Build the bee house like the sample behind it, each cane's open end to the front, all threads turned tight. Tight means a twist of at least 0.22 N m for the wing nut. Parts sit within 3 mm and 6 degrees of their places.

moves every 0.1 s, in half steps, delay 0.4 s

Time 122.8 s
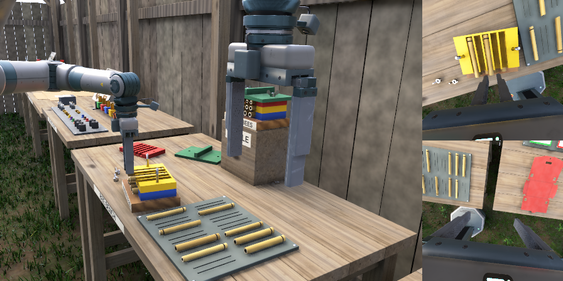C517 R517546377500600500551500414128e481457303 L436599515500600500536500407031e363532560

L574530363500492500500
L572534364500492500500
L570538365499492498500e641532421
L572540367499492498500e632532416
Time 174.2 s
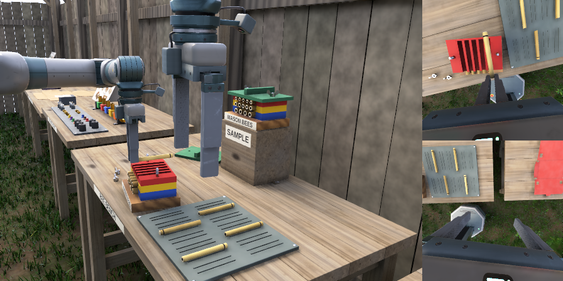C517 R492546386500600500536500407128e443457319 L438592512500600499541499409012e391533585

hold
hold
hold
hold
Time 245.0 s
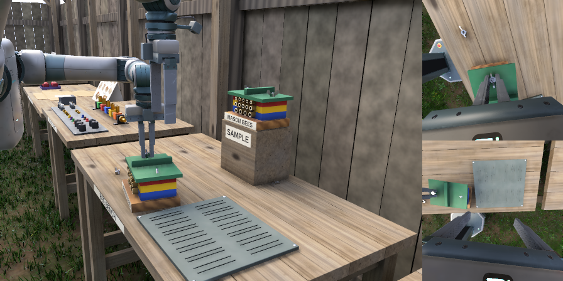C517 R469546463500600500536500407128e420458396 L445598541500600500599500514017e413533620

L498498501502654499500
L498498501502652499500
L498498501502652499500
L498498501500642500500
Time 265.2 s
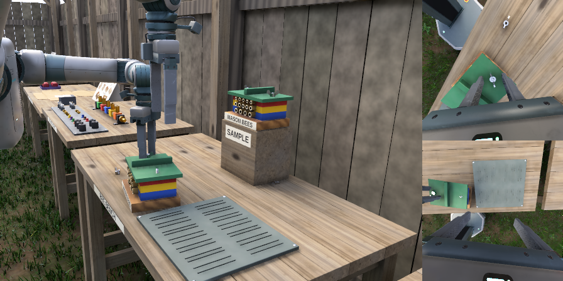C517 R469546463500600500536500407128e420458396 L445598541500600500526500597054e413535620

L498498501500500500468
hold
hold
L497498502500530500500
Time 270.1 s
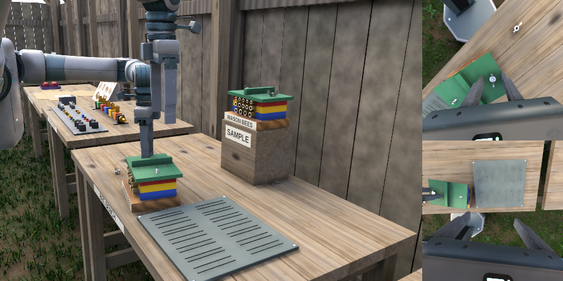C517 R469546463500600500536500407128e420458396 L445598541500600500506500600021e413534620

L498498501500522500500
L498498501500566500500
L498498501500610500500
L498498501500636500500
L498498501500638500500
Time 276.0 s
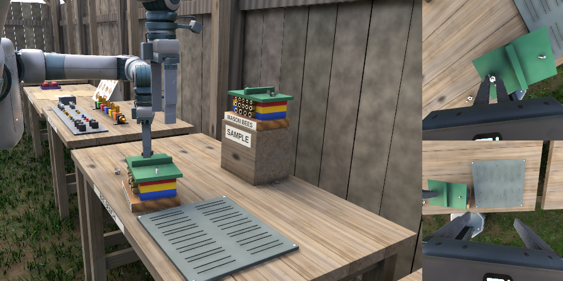C517 R470546461501600500534500406128e419459394 L445598541500600500508500400016e413531620

R507488444502512496500
R505490438502514496500e470514460
R506492432502514496500e465516458
R504494429504516495500e461520456
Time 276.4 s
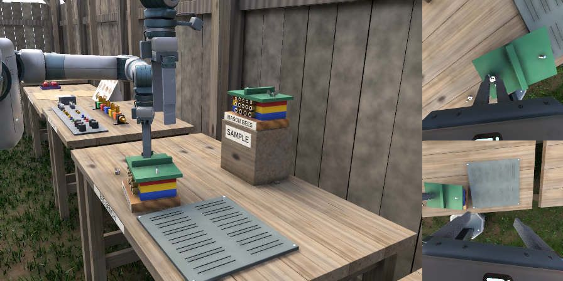C517 R471544454502600501529501404128e415460390 L445598541500600500508500400016e413531620

R503496425504516495500e462526454
R500500422504516495500e459532450
R497504421505516496500e461536449
R495510421506518498500
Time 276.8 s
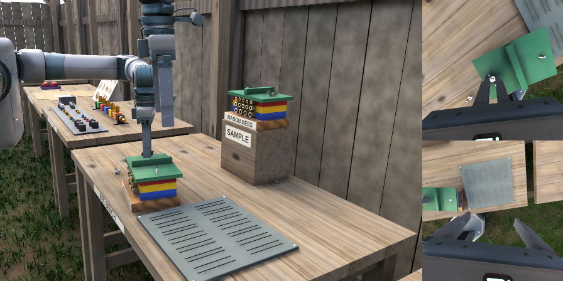C517 R473543443505600503522502402128e409463382 L445598541500600500508500400016e413531620

R494516424506518498500
R493522425507516500500
R491528429507514500500
R490534435508514501500
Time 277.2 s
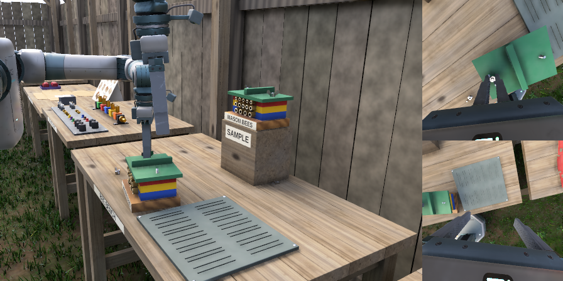C517 R473544431507600506513505401128e401469373 L445598541500600500508500400016e413531620

R489540440508514501500
R490544447510512503500e480570460
R490550455508510504500e488580461
R490556465509506505500e496586465
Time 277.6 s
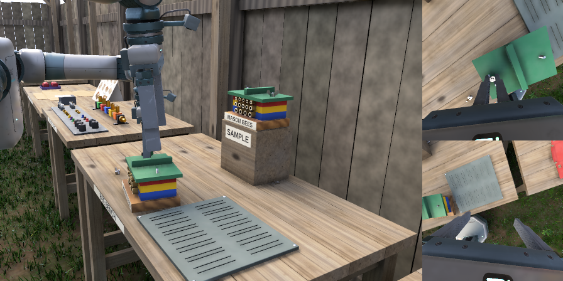C517 R472548419508599510504510401128e395479364 L445598541500600500508500400016e413531620

R493560475509504505500e502588470
R495562484509502505500e509588475
R498562494509502505500e514590479
R501562504509500505500e525590486
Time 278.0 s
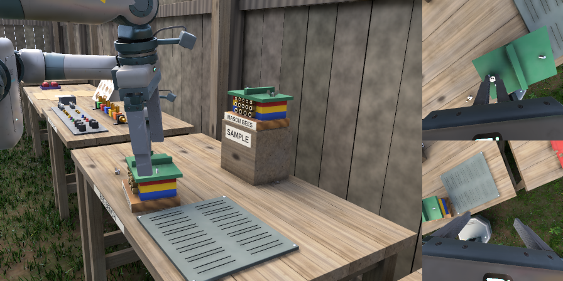C517 R471556410507599515498516401128e392491358 L445598541500600500508500400016e413531620

R505562514508496507500e531588491
R507560522506494505500e539586498
R510558530505492506500e542578503
R512554536504490505500e549574508
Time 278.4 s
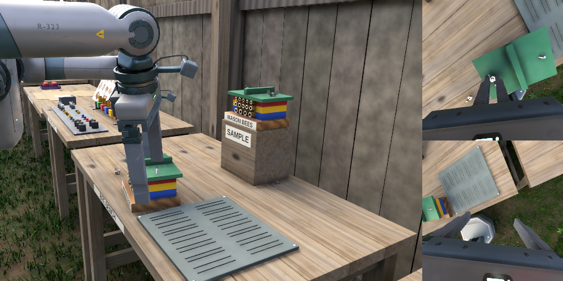C517 R471567409505598521496522402128e392504354 L445598541500600500508500400016e413531620

R515550542501488504500e554566514
R518544547500488503500e559560518
R518538549500486503500
R519532551498486501500
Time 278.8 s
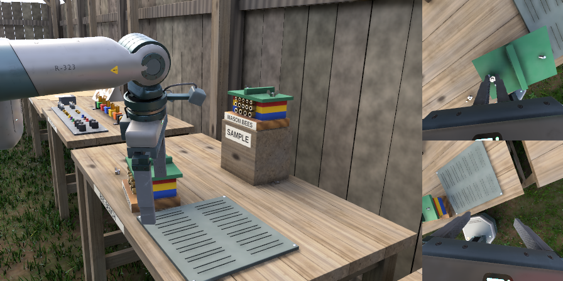C517 R473577412500597525499525403128e398517354 L445598541500600500508500400016e413531620

R522526551497484500500
R523520553494484499500
R523516553494484499500
R523510550492484499500
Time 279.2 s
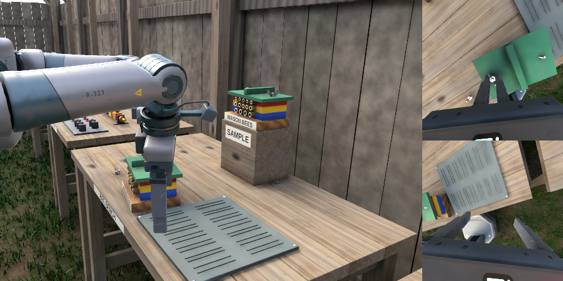C517 R476584420496597525506525403128e407525357 L445598541500600500508500400016e413531620

R524506547492484499500e562518538
R524502545490484497500e557470535 Le502500499
R525496542489486496500e553458533
R526494540488486494500e554458534
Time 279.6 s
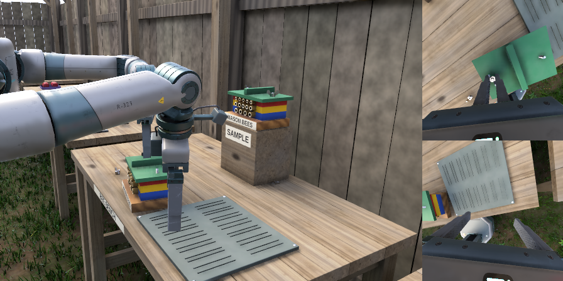C517 R480587428494597522515522404128e417533362 L445598541500600500508500400016e413531620

R526492538486486495500e554468537
R526488533486486495500e550474535
R521486527488488494500e542480531
R518486524488490494500e536480530 Le502498499
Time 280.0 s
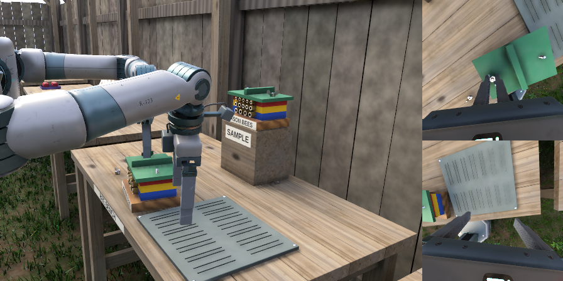C517 R484588434494598516522517404128e424531367 L445598541500600500508500400016e413531620

R516484521490490493500e531480527
R516484518491492495500e527482525
R514484515491492495500e527482525
R511486511492494496500e520482520
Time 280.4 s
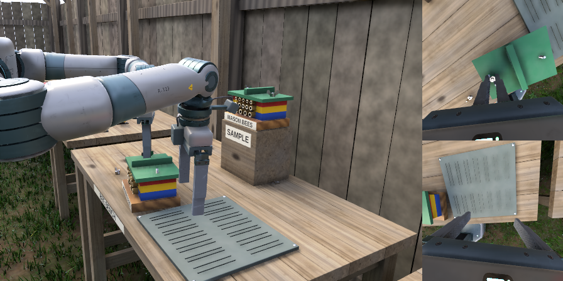C517 R488586439496600509529510405128e431527372 L445598541500600500508500400016e413531620

R510486510492496496500
R508488507495496496500
R505490506496498498500
R504492505496498498500
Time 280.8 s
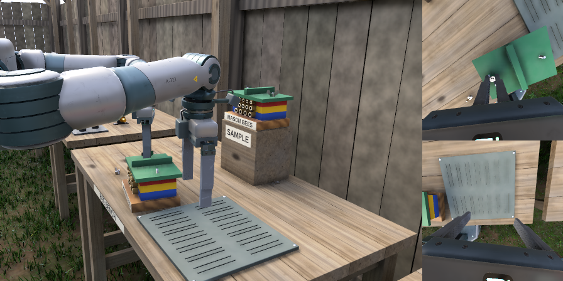C517 R491584441498600503534504406128e435523376 L445598541500600500508500400016e413531620

hold
hold
hold
hold
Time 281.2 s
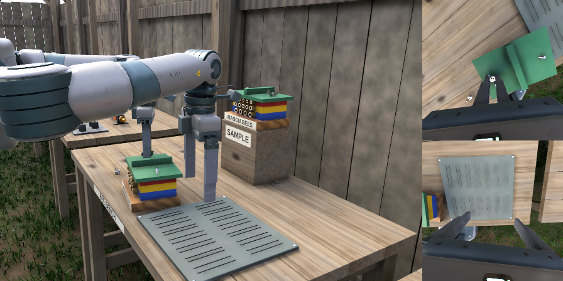C517 R492583442500600501535501406128e437522378 L445598541500600500508500400016e413531620

hold
R494496502
hold
R494496502
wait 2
L497498500499500498526
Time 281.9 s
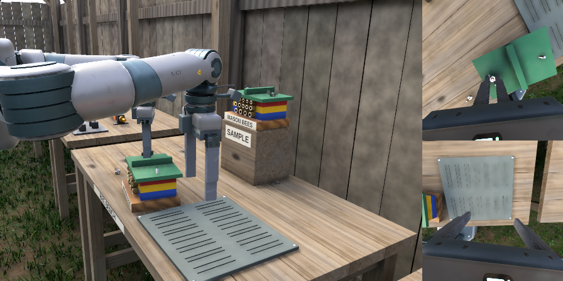C517 R492582443500600500536500407128e437522378 L445598541500600500508500400016e413531620

hold
L496490501
L497480502
L497464502
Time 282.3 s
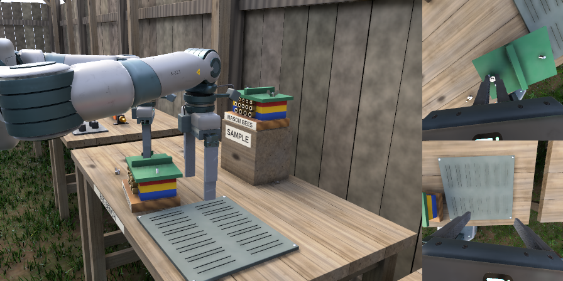C517 R492582443500600500536500407128e437522378 L445598541500600500508500400030e413531620

L497454502500498500500
L496462511500490500500
L494476525500476500500
L488490550500448500500
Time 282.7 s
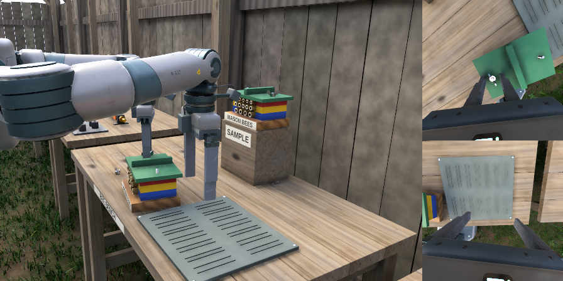C517 R492582443500600500536500407128e437522378 L445596541500600500509500400042e413530620

L479496571500422500494
R497496502 L469498584500398500500
L459500587500384500500
L447500579500378500500
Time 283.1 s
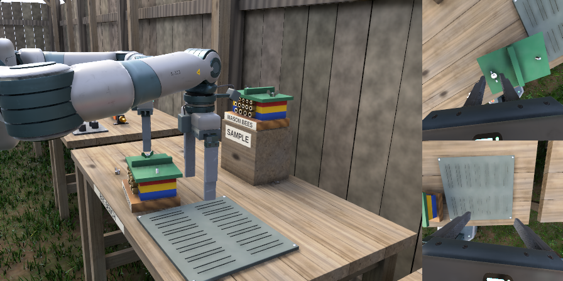C517 R492582442500600500536500407128e437522378 L445591544500600500520500402042e411527623

L433500567500376500500
L422508553498374501500
L412520543498374501500
L408548538498374501500
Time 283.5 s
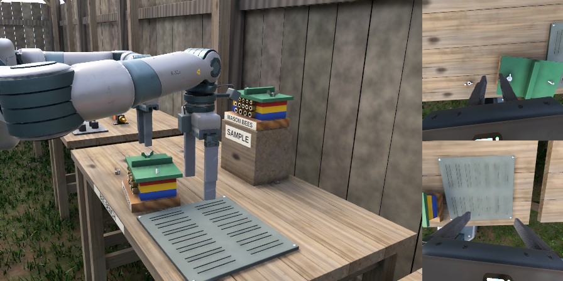C517 R492582443500600500536500407128e437522378 L439591558501600500572499430036e403527635

L406574535500376503500e449546545
L410598531500384503500
L421606528500396500500
L437594520500420500500
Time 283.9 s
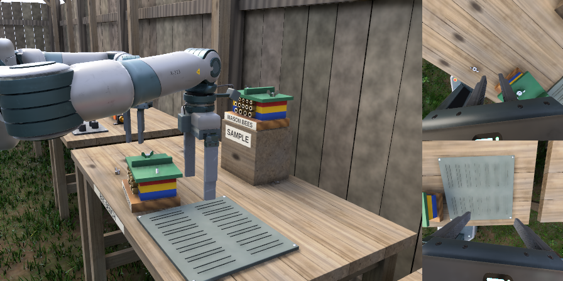C517 R492582443500600500536500407128e437522378 L426594565501600500600499492036e394530644

L455572514500442500500
L475542507
L488520504500484500500
hold
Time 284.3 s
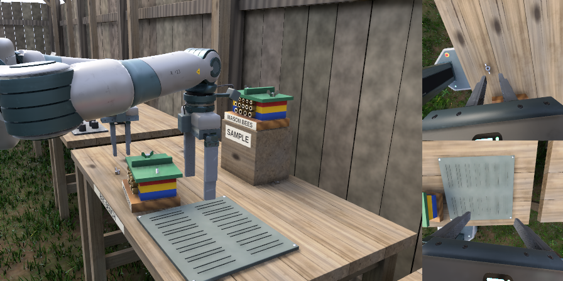C517 R492582443500600500536500407128e437522378 L414610570500600500587500550036e386541650

hold
hold
L498508501
L497518502
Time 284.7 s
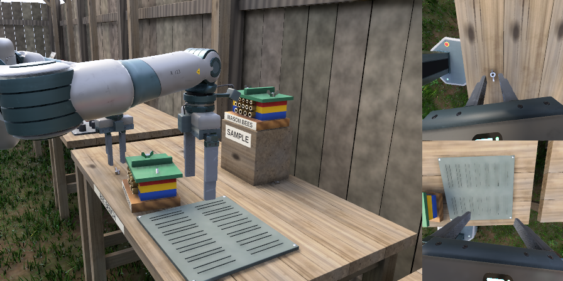C517 R492582443500600500536500407128e437522378 L411616571500600500579500562036e383545651

L497532502
L496542501
L497544500
L497538500
L498524501
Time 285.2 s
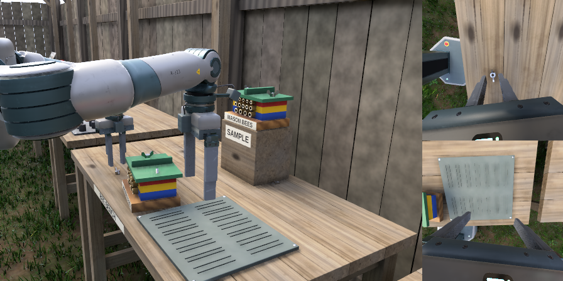C517 R492582443500600500536500407128e437522378 L411618571500600500579500562036e383547651

hold
L498504501
hold
hold
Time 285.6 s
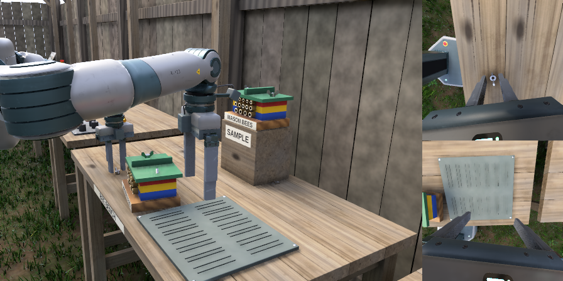C517 R492582443500600500536500407128e437522378 L411624571500600500579500562036e382551651

L497500500500500500471
hold
hold
L498498501
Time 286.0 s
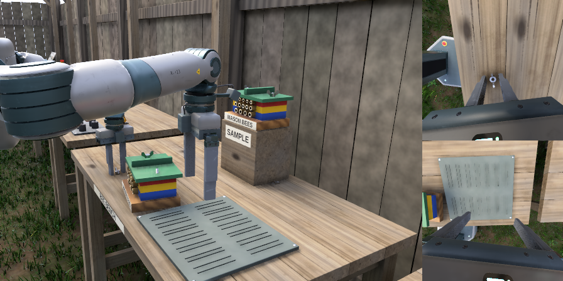C517 R492582443500600500536500407128e437522378 L411625571500600500579500562036e382552651

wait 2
L498484501
L500464497500498500500
L507430487500490500500e524456495
L518400471500478500500e544438481
L534380449500462500500e568430458
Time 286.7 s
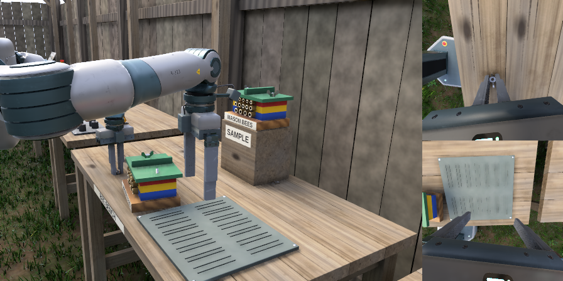C517 R492582443500600500536500407128e437522378 L411625571500600500579500562017e382551650

L548374428500446500500e585430437
L562382410500432500500e596432418
L572392397500422500500e600436403
L579408386500414500500e599444389
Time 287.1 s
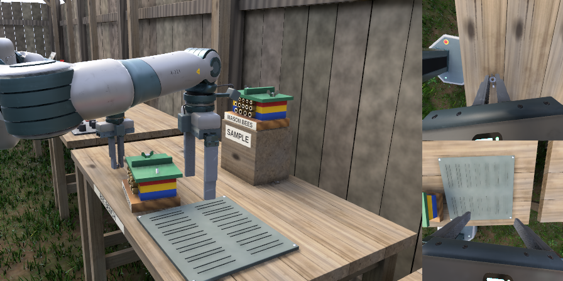C517 R492582443500600500536500407128e437522378 L413614568500600500574500567017e388543648

Re502496503 L581420379500410500500e593448381
L586436373499404498500e586456373
L588452369499402498500e577464367
L592470366499398498500
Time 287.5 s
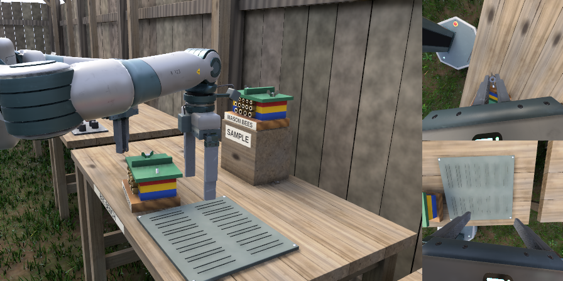C517 R492582443500600500536500407128e437522378 L423596554500600500545500590017e404533633

L593486365499398498500
L590500371500402497500
L583506381499408496500
L565508404499426496500
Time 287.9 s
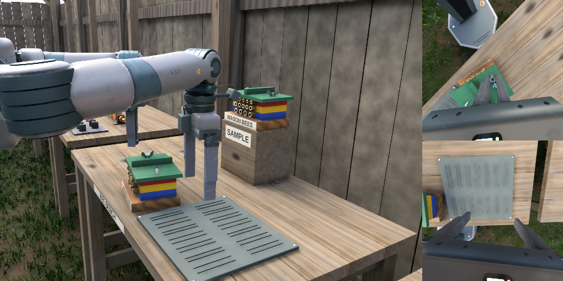C517 R492582443500600500536500407128e437521378 L437586534499600500493500600017e417526612

L548506431499446496500
L528502461499468498500
L514500482499484498500
hold
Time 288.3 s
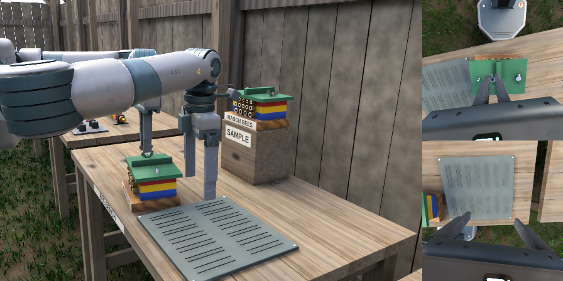C517 R492582443500600500536500407128e437521378 L452586513499600500443499582017e424525590

hold
hold
L501510504
L503520508
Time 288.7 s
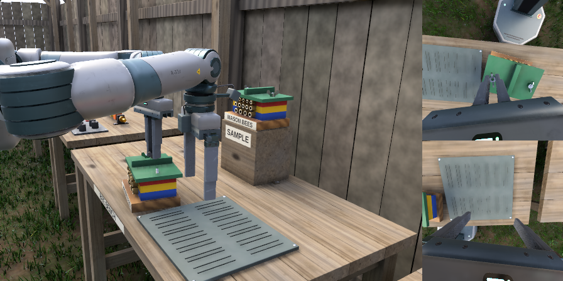C517 R492582443500600500536500407128e437521378 L457586506500600500429500570017e425525585

L506534511
L506542511
L503540508
L501534504
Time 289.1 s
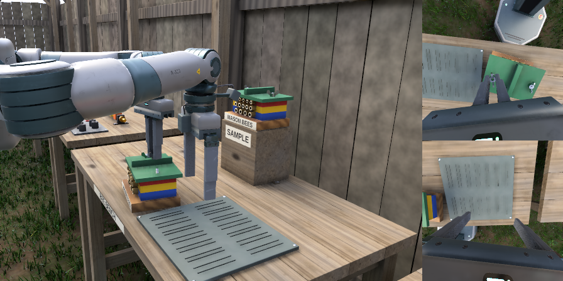C517 R492582443500600500536500407128e437521378 L457588506500600500429500570017e425526585

L500526503
L497524502
hold
hold
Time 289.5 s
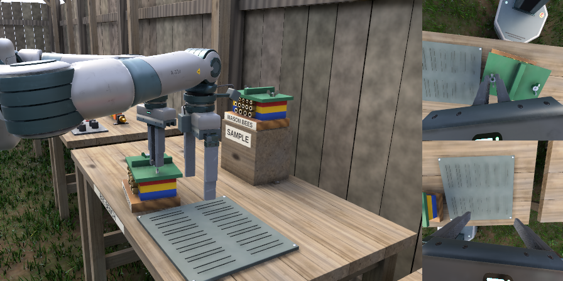C517 R492582443500600500536500407128e437521378 L458594507500600500429500570017e425529586

L498500501
hold
hold
L498500501500546497500
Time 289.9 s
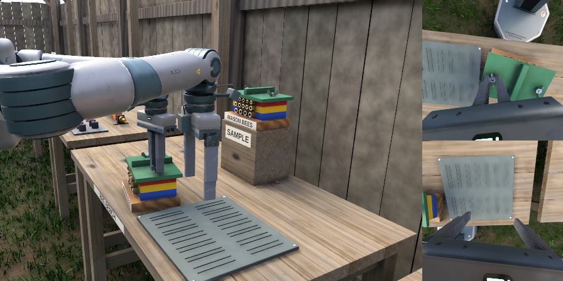C517 R492582443500600500536500407128e437521378 L458597507500600500429500570017e425531586

L498500501500592497500
L498500501500630500500
L498500501500644500500
L498500501500648500500
L498500501500650500500
L497500500500650500500
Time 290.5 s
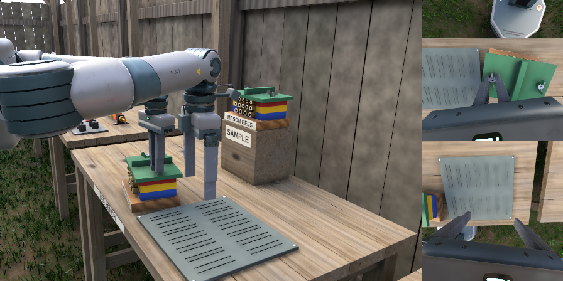C517 R492582443500600500536500407128e437521378 L458597507500600500450500587017e425531586

L497500500500650500500
L497500500500650500500
L497500500500650500500
L497500500500650500500
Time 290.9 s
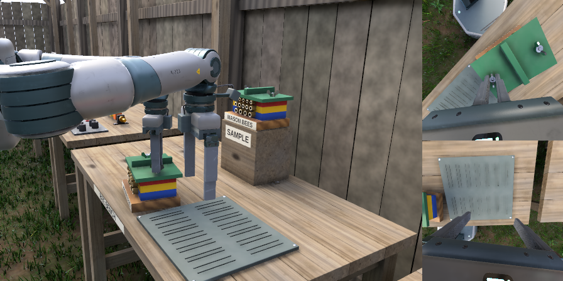C517 R492582443500600500536500407128e437521378 L458597507500600500529500596017e425530586

L497500500500650500500
L497500500500650500500
L497500500500650500500
L497500500500650500500
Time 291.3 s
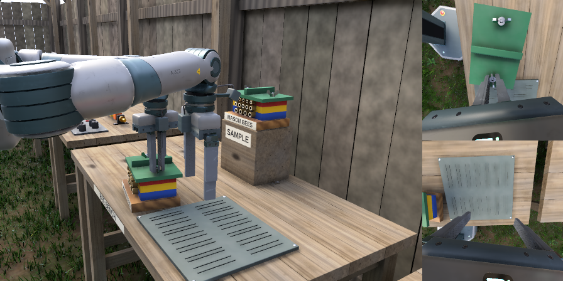C517 R492582443500600500536500407128e437521378 L458597507500600500590500544017e425529586

L497498500500650500500
L496498501500650500500
L496498501500650500500
L496498501500650500500
